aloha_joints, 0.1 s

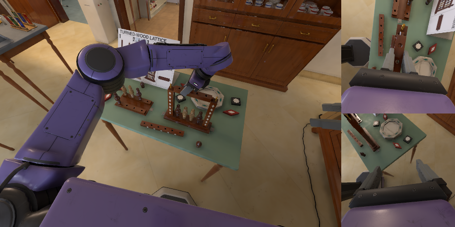R joints 126 97 61 97 98 82 -77, 495 -452 286, 45 54 -71, 76 -65 0, 94. L joints 107 0 69 66 56 123 97, 556 37 244, 8 43 -90, 98 -18 0, 24. Torso joints 753. Base. Camera 120 14 697, 55 11 -83, 20 -98 0
[1.872, 0.006, 1.202, 1.150, 0.970, 2.141, 1.699, 0.25, 2.206, 1.700, 1.072, 1.692, 1.708, 1.432, -1.343, 1.00, 0.753, 0.000, 0.000, 0.000]

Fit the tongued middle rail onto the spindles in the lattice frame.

[1.794, 0.005, 1.197, 1.151, 0.944, 2.082, 1.761, 0.00, 2.206, 1.700, 1.071, 1.691, 1.708, 1.431, -1.343, 1.00, 0.752, 0.000, 0.000, 0.000]
